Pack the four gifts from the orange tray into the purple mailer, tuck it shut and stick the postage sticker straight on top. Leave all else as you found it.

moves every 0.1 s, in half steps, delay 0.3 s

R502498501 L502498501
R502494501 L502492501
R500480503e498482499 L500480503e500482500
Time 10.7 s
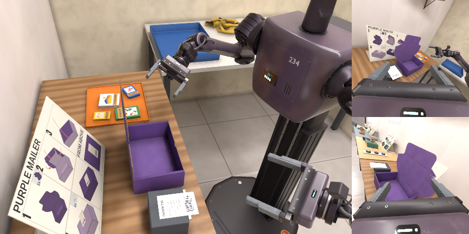C540 R490645458453517413417457536110e587656549 L549628346421518559554473580110e661646344

R500464503e500464500 L502464504e500464500
R503452502e499456502 L503452502e500454500
R503450502e496458502 L503448502e498456496
R502452501e496458502 L502452501e498456496
R502460501e500460500 L500460503e500458500
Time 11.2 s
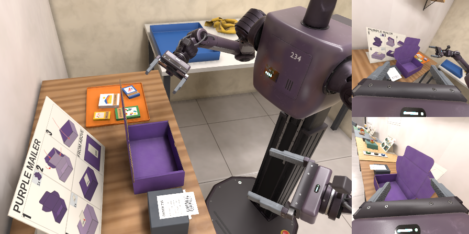C540 R490639458453517413417457536110e587653549 L549622346421517559554473580110e661642344

R502474501e504462498 L500474503e502464504
R500490503
hold
L502498501
hold
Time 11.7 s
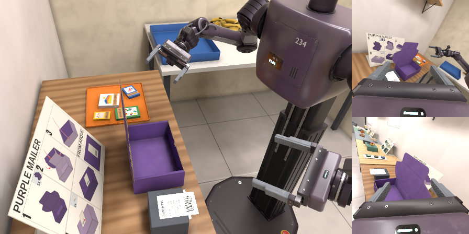C540 R490629458453517413417458536110e587641549 L549612346421518559554473580110e661631344

hold
B501499498
B503497487
B508492470
B512487453
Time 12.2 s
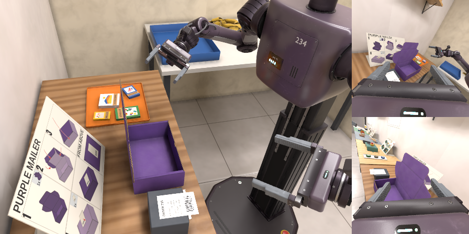C540 R490629458453517413417457536110e587641549 L549612346421517559554473580110e661631344

B515484443
L494498508 B515483439
B514484443
B512487453
B508492469
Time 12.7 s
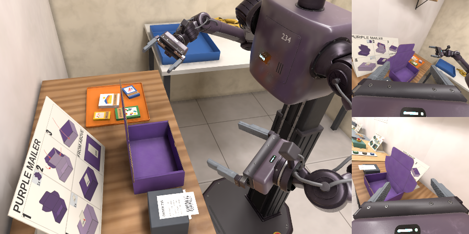C540 R484629480440517422424458549110e592641554 L525612360431518570565473571110e639631342

B503497486
hold
hold
hold
hold
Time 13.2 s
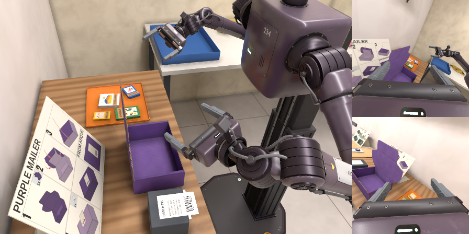C540 R482629500431517430430458558110e601641559 L508612376441518579574473562110e615631342

hold
hold
hold
hold
hold
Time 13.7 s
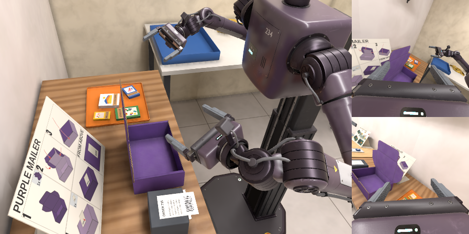C540 R482629499431517430430458558110e600641559 L508612375441518578574473562110e615631342

hold
R500498500
R500498493498498499500
R500496483496496499500
R499492474494494498500
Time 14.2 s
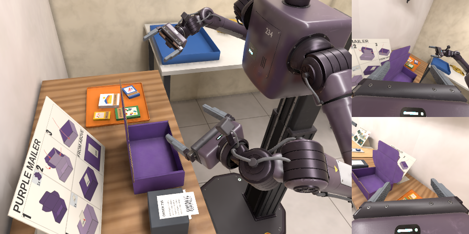C540 R482629499431517430430457558110e600641559 L508612375440517578574473562110e615631342

R496490465492492497500
R497490456492488497500
R498490449491486496500
R499488443491486496500
R501488437492484494500
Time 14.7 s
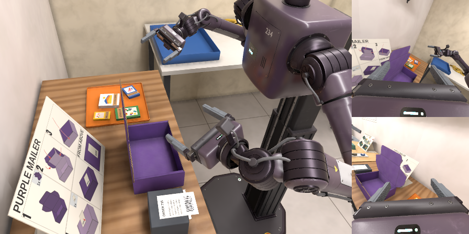C540 R481627491436515425426462556110e595642560 L508612375440517578574473562110e615631342

R505490432493482493500
R507492429493482490500
R511496427495482489500e431492514
R514502429499482487500e427482519
R516510433502482487500e425478518
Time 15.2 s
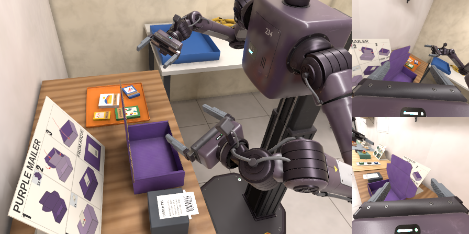C540 R481625474449512415416471546110e581644563 L508612375440518578574473562110e615631342

R517516438506484485500e425472515
R518526448509486484500e428466514
R515534459513488485500e431458517
R511544471517492483500e435452515
R505550484520496482500e441446517
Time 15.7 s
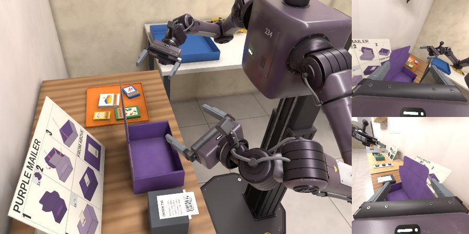C540 R484627454465520408407482531110e561639567 L508612375440518578574473562110e615631342

R497558500520502482500e450442518
R490562517522508484500e460440518
R483564534525512483500e468440517
R475562551525516483500e475436517
R469560567523520485500e484434518
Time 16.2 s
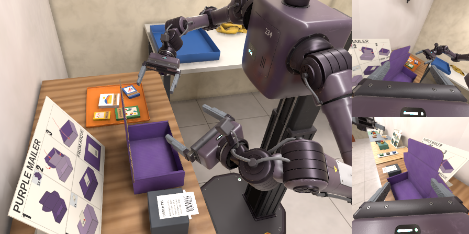C540 R485642449473540413404493526110e545626572 L508612374440517578574473562110e615631342

R463558579522524486500e494440518
R462552591521528488500e503444517
R460546600518532488500e512448518
R461540605517534490500e515456516
R466534609514534491500e519460514
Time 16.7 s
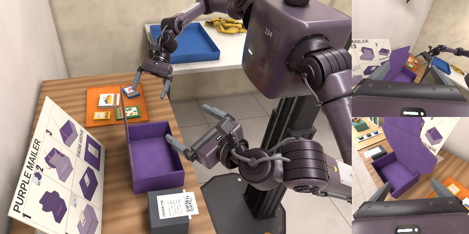C540 R476659466466562430410499543110e540608577 L508612375440517578574473562110e615631342

R469528611511534491500e525466516
R474524607510534493500e525472513
R481520602506534495500
R486516594505532496500
R491514587505528496500
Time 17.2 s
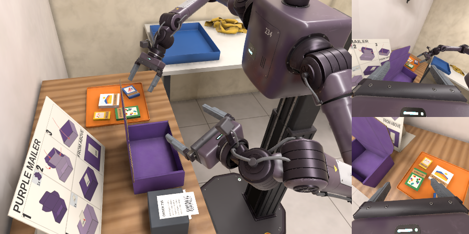C540 R466668495453574452428500569110e546595582 L508612375441517578574473562110e615631342

R495512578504526495500e524492508 Le498500499
R498510568501524496500e523498506
R498506560500522497500e521496508
R504508550501516498500e515496506
R504506535500512500500e509498504
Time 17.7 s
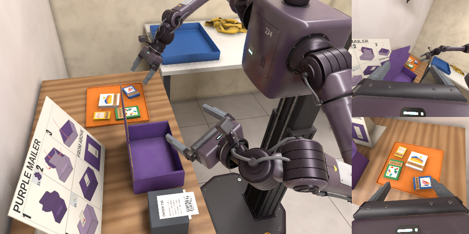C540 R462673518446578468449499586110e553589585 L508612375440518578574473562110e615631342

R502502521500510500500e505500504
R502500511e502502501
hold
hold
hold
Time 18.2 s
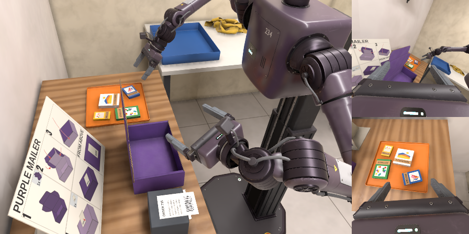C540 R462674529443579476461500592110e558588586 L508612375441518578574473562110e615631342

hold
R503498500
R504498501
R504498501
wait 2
R482508484500506497496
R459518471500512497500
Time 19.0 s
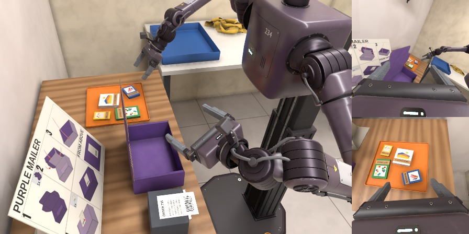C540 R463674529443579476461500592110e559588586 L508612375440518578574473562110e615631342

R445526460501516496500
R438530455501518496500
R436530452502518497500
R438530453502518497500e410532447
R440528454501518496500e415524443
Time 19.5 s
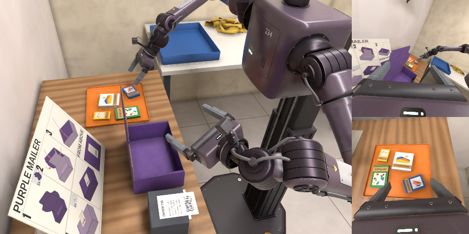C540 R453679522444580481470501595106e547593583 L508612375440518578574473562110e615631342

R440526457501518496500
R451522465502516497500
R467516474501510498500
R485506487500506500500
R498500499
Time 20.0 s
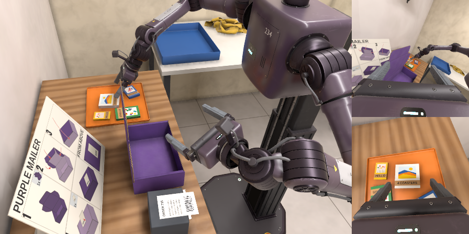C540 R435688510445583492486501599106e524601569 L508612375440518578574473562110e615631342

hold
hold
hold
hold
R500500500
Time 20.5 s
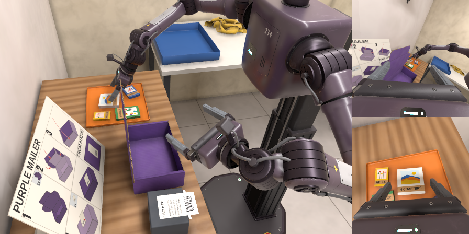C540 R432689507445583494490500600106e519603563 L508612375440517578574473562110e615631342

hold
hold
hold
R494524501500500503500
R486546499
R486550499
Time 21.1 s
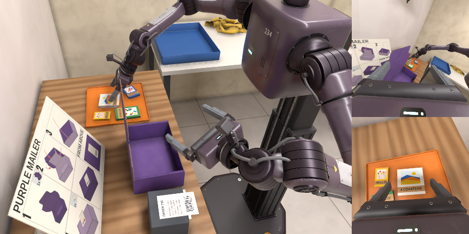C540 R432689507445583494490500600106e519603563 L508612375440518578574473562110e615631342

R487536501499500502500
R494520501
hold
hold
hold
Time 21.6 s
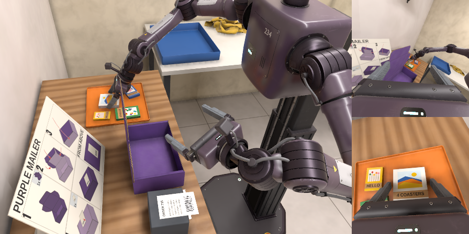C540 R428700507444583494490500600106e517608559 L508612374440518578574473562110e615631342

R502498501500500500492
hold
hold
hold
R502498501500500500492
hold
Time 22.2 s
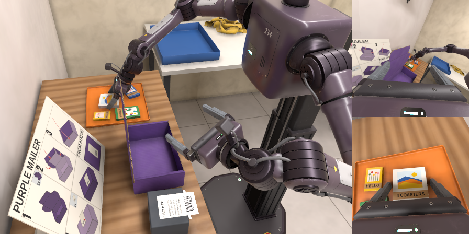C540 R428700507444582494490500599106e517608559 L508612375441518578574473562110e615631342

R502500501500500500492
hold
R504494501
R504466501
R508434496
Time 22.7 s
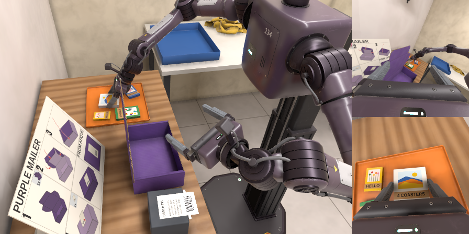C540 R428700507444582494490500600090e517608559 L508612375440517578574473562110e615631342

R532428476
R560440457500498500500
R577454445
R585466441500498500500
R586472439500496500500e495496496
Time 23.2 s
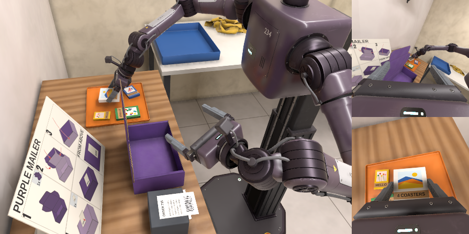C540 R431689505444583494490500599090e519604562 L508612375441518578574473562110e615631342

R585474438e487496488
R582474434500498500500e476502475
R579476429500496500500
R570480420
R558482409500496500500
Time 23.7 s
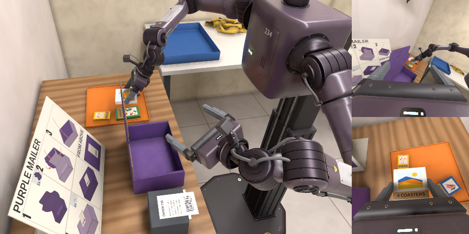C540 R453680489444582493487500599090e519602563 L508612375441517578574473562110e615631342

R545488400500496500500e441512401
R533492396500496500500e440490388
R525494394500496500500e445464379
R519496395500496500500e457454375
R516498396500496500500e470448375
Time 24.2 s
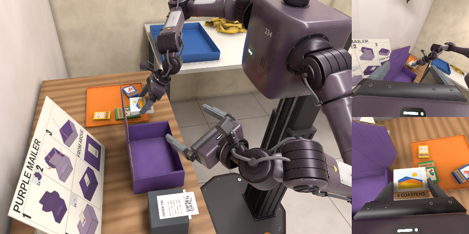C540 R470675466444582490484501599090e507606546 L508612375440518578574473562110e615631342

R515498395500496500500e483446374
R513496396500496500500e496448376
R513498401500496500500e508472390
R509510423498496499500
R506520450
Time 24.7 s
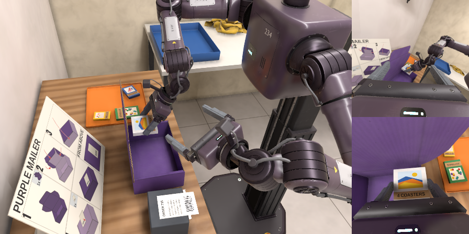C540 R475675436444582489481500598090e497593512 L508612374440517578574473562110e615631342

R502514480
R502504497
hold
hold
R502498501
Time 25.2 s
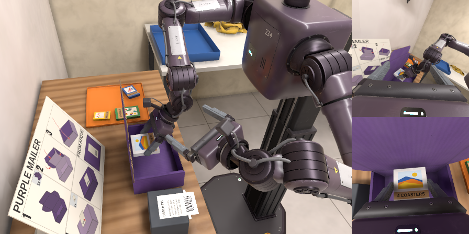C540 R477678417445583488478500598090e499592493 L508612374441517578574473562110e615631342

hold
R500516503
R500548503
R500574503
R500582503
